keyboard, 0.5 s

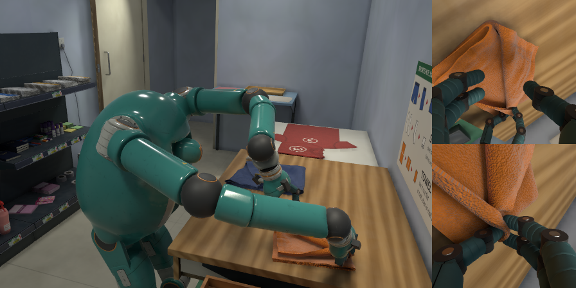R 372 579 806, 43 70 57, 42 -71 56, 0, tips 0 -9 145, 12 6 147, -12 4 147. L 225 516 883, 43 90 12, 67 -40 62, 44, tips 0 31 146, 12 -30 147, -12 -30 147. Base. Camera 1476, 1 33 94, 100 -3 0

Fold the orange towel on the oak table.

L> d26 f4 w31 k9 q13 j4
